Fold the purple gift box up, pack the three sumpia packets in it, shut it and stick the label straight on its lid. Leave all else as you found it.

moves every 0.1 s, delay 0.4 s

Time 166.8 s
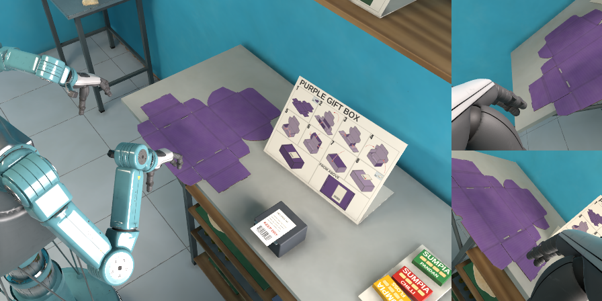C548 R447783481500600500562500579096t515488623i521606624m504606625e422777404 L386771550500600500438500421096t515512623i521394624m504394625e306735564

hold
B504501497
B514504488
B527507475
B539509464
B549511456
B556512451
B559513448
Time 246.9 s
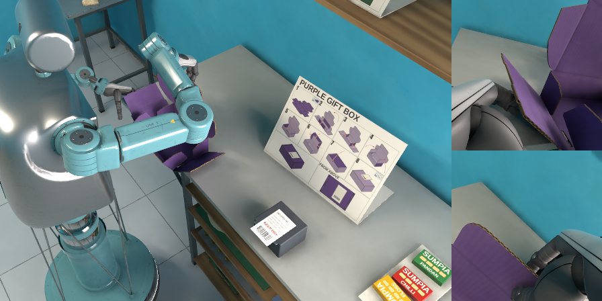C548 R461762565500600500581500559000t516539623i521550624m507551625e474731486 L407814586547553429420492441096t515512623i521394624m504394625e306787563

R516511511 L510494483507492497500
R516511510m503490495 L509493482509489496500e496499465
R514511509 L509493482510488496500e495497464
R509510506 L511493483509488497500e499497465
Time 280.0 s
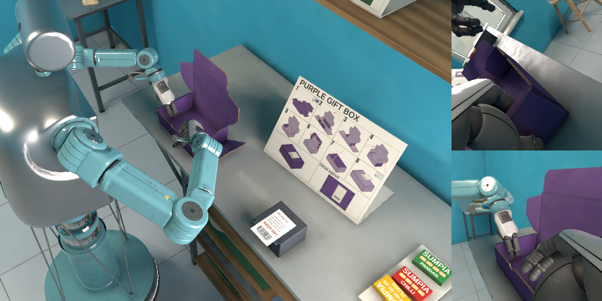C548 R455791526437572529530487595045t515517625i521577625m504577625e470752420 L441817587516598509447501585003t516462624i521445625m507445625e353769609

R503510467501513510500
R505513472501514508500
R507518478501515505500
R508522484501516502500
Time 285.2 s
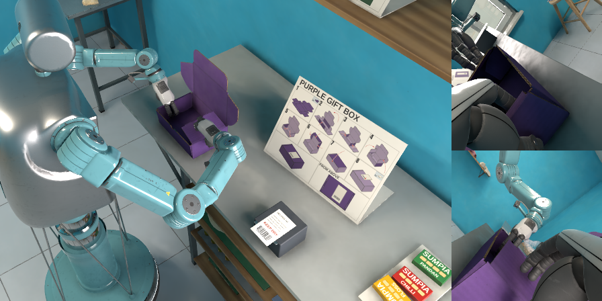C548 R474803543483584551447448567046t515516625i521579626m504577625e466768440 L441817587515598509447501585003t516463624i522445625m503446624e353769609

R498514502486503491500i499498500
R501518498485503491500i499498500
R504520495486503492500i499498500
R504514495492502495500
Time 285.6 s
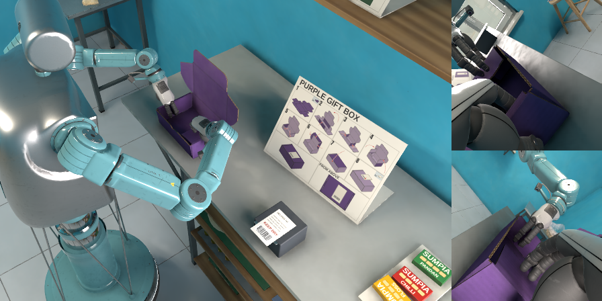C548 R473807545498594533443472577047t515516625i522580626m504577625e471762444 L441817587516598509447501585003t516463624i522445625m503446624e353769609

R502506498497501498500i500497500e502496501
R501501499i500497499
hold
Rm500499501
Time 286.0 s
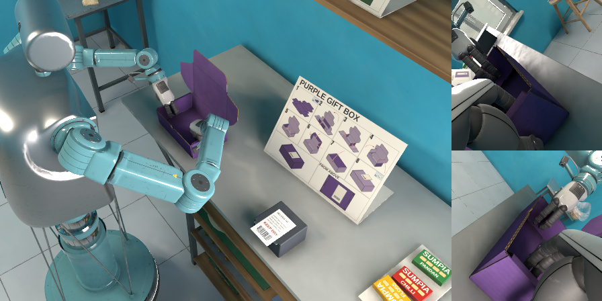C548 R473814543511598514444494583046t515516625i521578626m504577625e473759448 L441817587516598509447501585003t516463624i522445625m503446624e353769609

Rt500504500i500499500m500500501
Rt500505500i501500500
R501502500500499499500m500500499
R501502500499499499500t500505500
R501502500499499500500t500505500 Lt502462479i497523488m502517490
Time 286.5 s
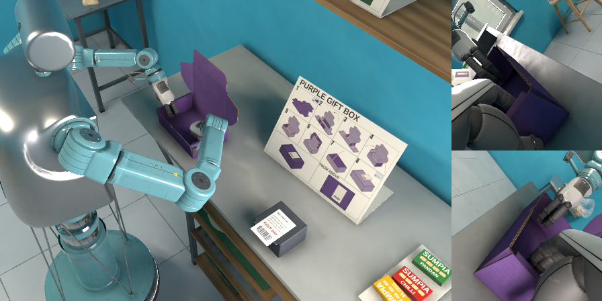C548 R474814543512598513444496583045t515517625i521577625m504577626e474758448 L441817587516598509447501585003t516463624i522445625m503446624e353769609

R501502500499499500500i499500500
Rt500504499
R501503499499499499500t500504499
Rt500504500m500500501
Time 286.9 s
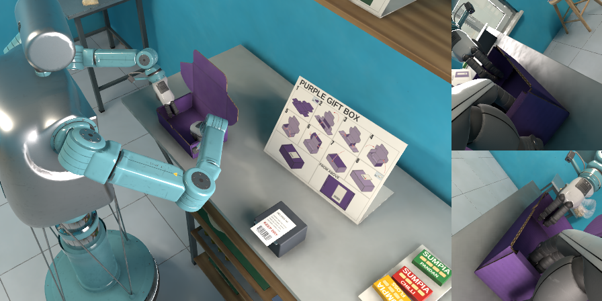C548 R474814543512598512443497582040t515522625i521578625m504578625e474758449 L441817587516598509447501585003t516463624i522445625m503446624e353769609

R501502500499499500500t500502500i501500500
R501502500499499500500t500502500
R501503500499499499500t500502500
hold
